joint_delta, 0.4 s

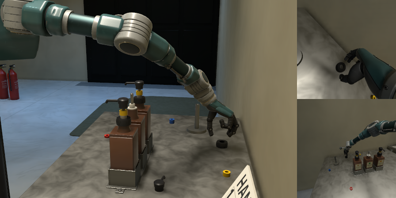R joints 82 32 -123 57 -116 33 -109, 712 -271 55, -2 1 -100, 95 -30 -2, 51, tips 15 13 124, 23 80 125, 6 80 125, -10 40 66, -21 39 60. Torso joints 734. Base. Camera 47 -1263 506, 34 90 -27, 93 -36 0

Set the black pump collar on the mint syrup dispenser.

R489495500488497485494500t500501500i500500500m500500500r500500499l500500499 B500500500
